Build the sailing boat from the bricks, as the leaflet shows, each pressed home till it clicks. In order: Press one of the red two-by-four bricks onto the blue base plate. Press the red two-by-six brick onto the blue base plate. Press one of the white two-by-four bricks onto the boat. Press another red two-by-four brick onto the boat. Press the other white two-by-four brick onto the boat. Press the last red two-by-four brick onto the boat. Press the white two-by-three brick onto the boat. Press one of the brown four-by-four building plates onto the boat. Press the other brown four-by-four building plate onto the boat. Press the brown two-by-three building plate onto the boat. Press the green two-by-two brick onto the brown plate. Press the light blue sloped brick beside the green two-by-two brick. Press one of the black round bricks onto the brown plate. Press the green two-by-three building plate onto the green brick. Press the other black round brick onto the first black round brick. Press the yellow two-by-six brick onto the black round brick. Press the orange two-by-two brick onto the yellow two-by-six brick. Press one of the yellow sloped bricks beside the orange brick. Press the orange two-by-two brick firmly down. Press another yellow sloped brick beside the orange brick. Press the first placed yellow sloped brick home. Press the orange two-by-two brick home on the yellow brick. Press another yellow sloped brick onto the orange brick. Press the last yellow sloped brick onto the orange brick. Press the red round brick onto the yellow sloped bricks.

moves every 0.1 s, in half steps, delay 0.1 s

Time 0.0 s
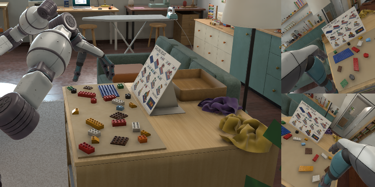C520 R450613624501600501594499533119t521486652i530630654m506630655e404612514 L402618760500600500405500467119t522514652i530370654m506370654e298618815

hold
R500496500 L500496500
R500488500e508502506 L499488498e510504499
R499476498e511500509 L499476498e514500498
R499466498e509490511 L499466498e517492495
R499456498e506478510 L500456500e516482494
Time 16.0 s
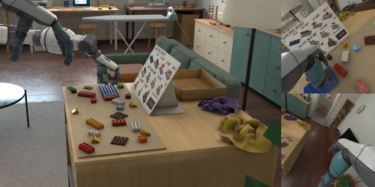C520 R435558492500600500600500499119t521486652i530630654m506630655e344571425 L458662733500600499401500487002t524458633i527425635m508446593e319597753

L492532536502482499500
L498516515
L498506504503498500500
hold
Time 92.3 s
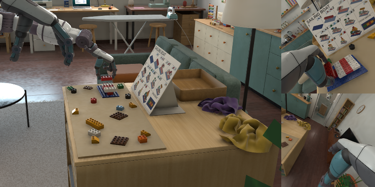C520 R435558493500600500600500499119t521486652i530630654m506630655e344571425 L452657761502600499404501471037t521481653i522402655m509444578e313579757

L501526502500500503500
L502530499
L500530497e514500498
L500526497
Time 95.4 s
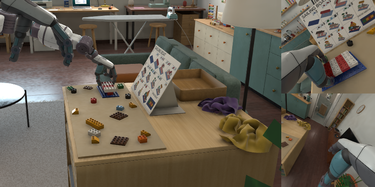C520 R435558492500600500600500499119t521486652i530630654m506630655e344571425 L452665759501600499404500471037t522480653i521403654m509444578e315580756

hold
L500506503
Lt502480497i503520497
Lt501490499i501510499
L500504503t500499500i499500500
L501502502t500501500i500499500
hold
L501498502t500501500i501500500
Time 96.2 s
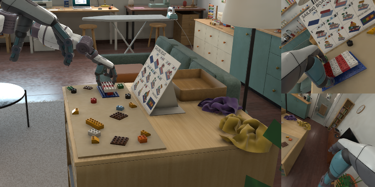C520 R435558493500600500600500499119t521486652i530630654m506630655e344571425 L452666759500600499404500471040t522482653i521401654m509444578e316580756

L500490500i500499500
L500476500t500505500i500495500m500500501
L500460497t500509500i500492500m500501506
L501452483500508500500t500507500i500494500m500501507
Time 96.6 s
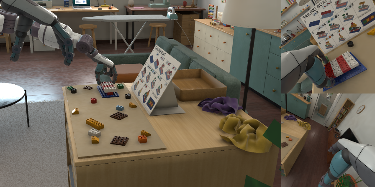C520 R435558493500600500600500499119t521486652i530630654m506630655e344571425 L452661759501600499404500470047t522487653i521396655m509444580e315579756

L500456463501518502500i500498500m500500507
L500468436501532502500m500500507
L500484406498546501500m500500506
L502496384498558501500m500501505
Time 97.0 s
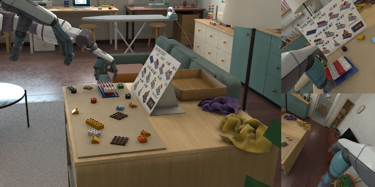C520 R435558493500600500600500499119t521486652i530630654m506630655e344571425 L452654747500600500400500490051t522491653i521394654m509445590e313578756

L504502371498564501500
L503502367498566501500t500499500e532504494
L502504365498568501500m500500501e540504491
L503500364498568501500
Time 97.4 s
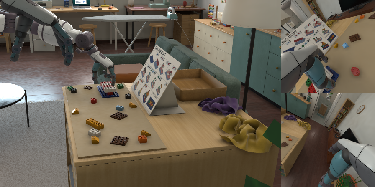C520 R435558493500600500600500499119t521486652i530630654m506630655e344571425 L452654722500600501406500534050t522490653i521394654m509446592e319579755

L502502365497568503500
L503500364497568503500
L500504364498568501500
L502502363498568501500e581520469
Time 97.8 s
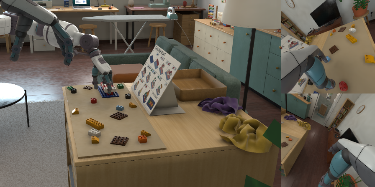C520 R435558493500600500600500499119t521486652i530630654m506630655e344571425 L452654695500600501431499573050t522490653i521394655m509446593e331583752

L502502363498566501500e587518463
L503500364497566503500e592518456
L500504364500568503500e598524448
L503502364500568503500e603524439
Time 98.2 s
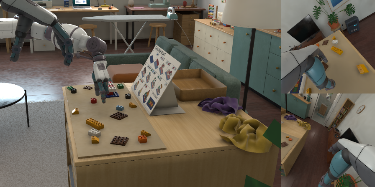C520 R435558493500600500600500499119t521486652i530630654m506630655e344571425 L452655672500600500465500594050t522490653i521394654m509446593e343586746

L502502363500568503500e607524430
L503502364498566501500e606520423
L502506365498566501500e605520413
L502512365500566503500e604522403
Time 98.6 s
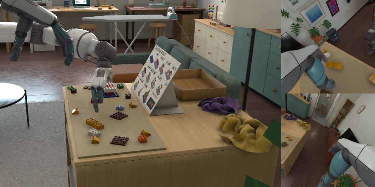C520 R435558493500600500600500499119t521486652i530630654m506630655e344571425 L452655642501600500517500599050t522490653i521394654m509446593e369591729

L502522368501564502500e601524393
L499532381501558502500e588524397
L502532402500548500500e570520410
L499528432500534500500e548516431
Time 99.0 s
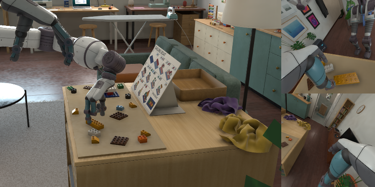C520 R435558492500600500600500499119t521486652i530630654m506630655e344571425 L452660618500600500555500584050t522490653i521394654m509446593e386595709

L500518463500520500500
L500504484500508500500
hold
L499502498
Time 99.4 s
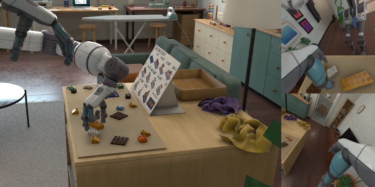C520 R435558493500600500600500499119t521486652i530630654m506630655e344571425 L452663613500600500562500578050t522490653i521394655m509446593e390597704

hold
hold
hold
Lt500503501i500497501
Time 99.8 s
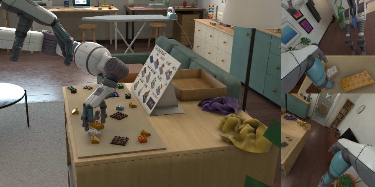C520 R435558493500600500600500499119t521486652i530630654m506630655e344571425 L452663613500600500562500578050t522490653i521393655m509446593e390597704

Lt500510501i500489501
Lt500517500i500483499
Lt500519498i500482497
hold
Lt500507499
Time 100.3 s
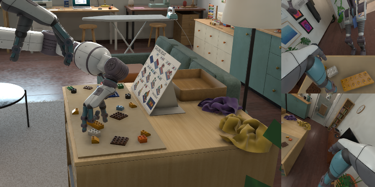C520 R435558493500600500600500499119t521486652i530630654m506630655e344571425 L452663613500600500562500578079t522510653i521374653m509446593e390597704

hold
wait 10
Lt499491502i500510502
Lt499487502i500514502
Lt500486501i500515501
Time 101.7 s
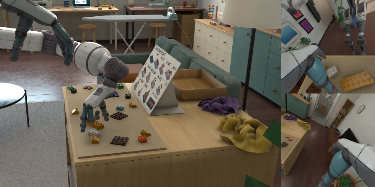C520 R435558493500600500600500499119t521486652i530630654m506630655e344571425 L452663613500600500562500578077t521509653i521377654m509446593e390597704

Lt500488500i500512500
Lt500490500i500510500
Lt500490500i500510496
Lt500491497i501510490
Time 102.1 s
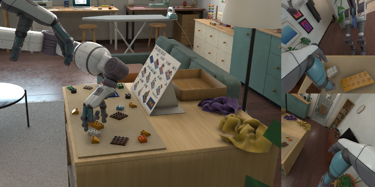C520 R435558493500600500600500499119t521486652i530630654m506630655e344571425 L452663613500600500562500578053t521493653i521393654m509446593e390597704

Lt501490490i502510485
Lt502490484i503509485
Lt502492483i502508491
Lt501495489i501503496
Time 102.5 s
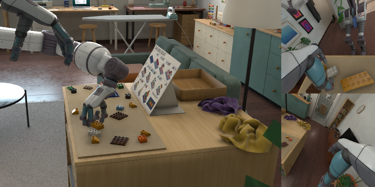C520 R435558493500600500600500499119t521486652i530630654m506630655e344571425 L452663613500600500562500578032t523479641i524408637m509446593e390597704

Lt500495495i500503499
Lt500496499
hold
hold
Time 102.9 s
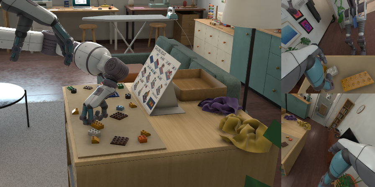C520 R435558493500600500600500499119t521486652i530630654m506630655e344571425 L452663613500600500562500578024t524474633i525412635m509446593e390597704

Li500501500
Lt500497499i500503499m500500498
L497500500t501500500i500500501m499500500
L496500501500502500500t501500500i500499500m500500501
L496500501m500500501
L497500500i500499500
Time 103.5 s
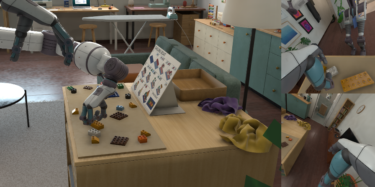C520 R435558493500600500600500499119t521486652i530630654m506630655e344571425 L452663613500600500563500578022t525472633i525412635m508446593e390597704

L496500498
L496500498
L496500501
L496500501
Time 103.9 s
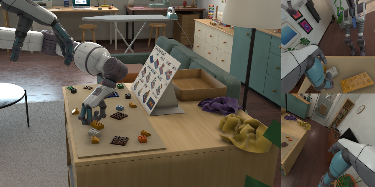C520 R435558493500600500600500499119t521486652i530630654m506630655e344571425 L451663613500600500563500578023t525472633i525412635m508446593e389597704

hold
L497500500
hold
L499502498
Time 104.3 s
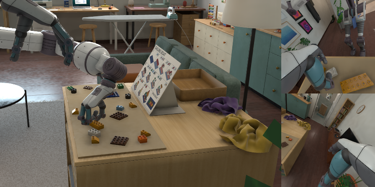C520 R435558493500600500600500499119t521486652i530630654m506630655e344571425 L450663613500600500563500578023t525472633i525412635m508446593e389597705

L499504498
L500512500
L500522500
L500530500
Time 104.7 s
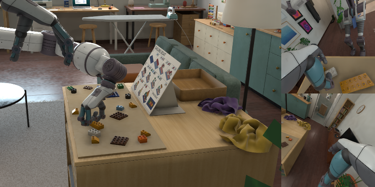C520 R435558493500600500600500499119t521486652i530630654m506630655e344571425 L450665613500600500563500578023t525472633i525412635m508446593e389598704

L500534500
L500534500
L498532501e500508497
L500526500
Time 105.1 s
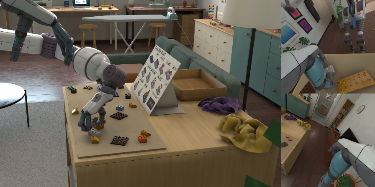C520 R435558493500600500600500499119t521486652i530630654m506630655e344571425 L450672613500600500563500578023t525472633i525412635m508446593e389601703

L500516500
L500508500
hold
hold
hold
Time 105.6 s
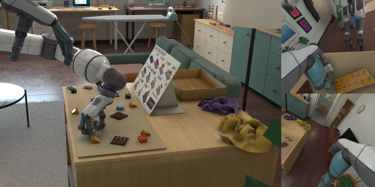C520 R435558493500600500600500499119t521486652i530630654m506630655e344571425 L450674613500600500563500578023t525472633i525412635m508446593e389602703

Lt499497500i500503500
Lt500493500i501507500
Lt499490500i501510500
Lt500490500i501510500
Lt500499500i500501500
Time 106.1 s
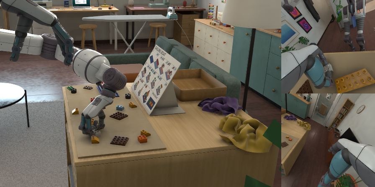C520 R435558493500600500600500499119t521486652i530630654m506630655e344571425 L450674613500600500563500578013t524465634i526419636m508446593e389602703

Lt501501498i501503497m500500498
Lm500500496
L500502500t501498499i501505499
L500498500t500497499
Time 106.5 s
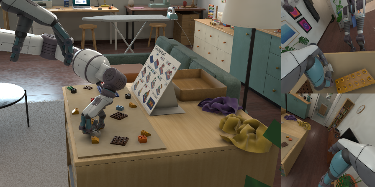C520 R435558493500600500600500499119t521486652i530630654m506630655e344571425 L450674613500600500563500578013t525467633i526420634m508446589e389602703

L500492500m500500499
L501476510500496500500m500500499
L500452524500490500500t500497499i501505498m500500498
L501434550500478500500i501506498
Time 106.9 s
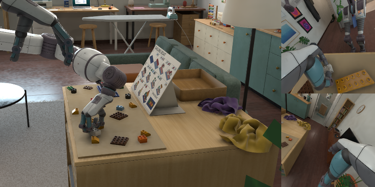C520 R435558492500600500600500499119t521486652i530630654m506630655e344571425 L450669615500600500560500580013t525466633i526420636m508446588e388600706

L499428581500464500500t500495498i501507497m500500498e448460580
L497442606500450500500e427462599
L497462625499442498500t500493497i501508497e411468605
L498484632497438500500e400482598
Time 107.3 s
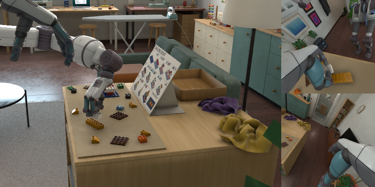C520 R435558493500600500600500499119t521486652i530630654m506630655e344571425 L450658634500600501533499594013t525466634i526420636m508446586e375593723

L500494633498438501500t500492497i501509497m500500498e398482590
L500500633498438501500t500491497i501510496e398482578
L498502632500438500500e400480571
L500498633499438498500t501490496i502511495m500500499e399478564
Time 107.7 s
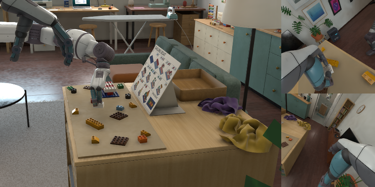C520 R435558493500600500600500499119t521486652i530630654m506630655e344571425 L450657660499600500490500600013t524466634i526421636m508446584e355589740

L497500633499440498500e403478556
L498498635500438497500t501489495i502512495m500500498
L497500633502438499500
L498500632500438500500t501488495i502513494
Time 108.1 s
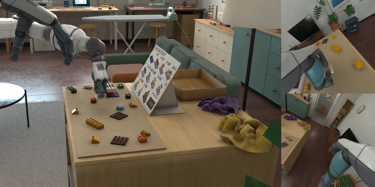C520 R435558493500600500600500499119t521486652i530630654m506630655e344571425 L450657687499600500450500586013t524466634i526421636m508445583e336585750

L498498632499438498500
L498500632500438497500t501487494i503514493m500499498
L498500632502440499500
L498498632502440499500t501485494i503515493
